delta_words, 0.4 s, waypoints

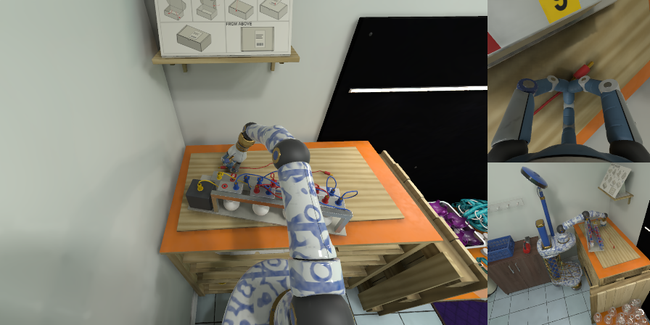R -73 714 662, -42 91 4, -38 -22 90, 0, tips 0 -7 135, 5 3 134, -7 4 135. Base. Head -3 46. Camera 1597, 0 72 70, 100 0 0

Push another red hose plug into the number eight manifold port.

R up 30 tipaway 0 open 1t500508495i494496495m507495494 B500500500 E500501
